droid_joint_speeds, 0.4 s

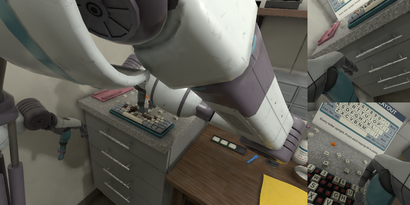R joints 50 37 -72 129 13 -108 94, 492 -65 920, 1 0 -100, 92 -38 1, 3, tips 24 40 133, 27 74 135, 9 54 90. L joints -30 19 -9 137 -5 -60 22, 292 200 783, 2 2 -100, -100 1 -2, 119, tips 22 14 152, 30 -130 154, 6 -130 154. Torso joints 560. Base. Camera -162 -305 1332, 84 28 -47, 35 -93 7

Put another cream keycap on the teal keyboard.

[-0.06, 0.17, -0.04, 0.15, -0.04, 0.12, -0.02, 0.98, 0.000, 0.000, 0.000, 0.000, 0.000, 0.000, 0.000, 0.000, 0.000, 0.00, 0.00, 0.00, 0.00, 0.00, 0.00, 0.00, 0.00, 0.000, 0.000, 0.000, 0.000, 0.000, 0.000, 0.000, 0.000, 0.000, 0.000, 0.000, 0.000, 0.000]
